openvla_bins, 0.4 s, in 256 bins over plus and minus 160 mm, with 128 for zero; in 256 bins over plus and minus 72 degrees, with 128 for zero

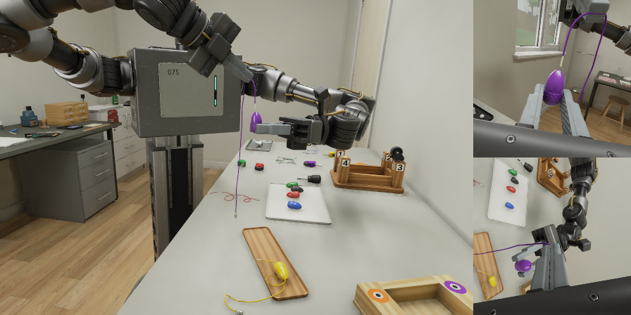R 18 -172 605, 69 44 57, 59 -81 -9, 0. L 46 -62 613, -95 1 -31, -30 -20 93, 23. Base. Camera 406, 3 -96 -28

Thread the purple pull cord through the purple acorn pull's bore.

128 128 128 128 128 128 0 126 121 127 128 128 128 1 128 128 128
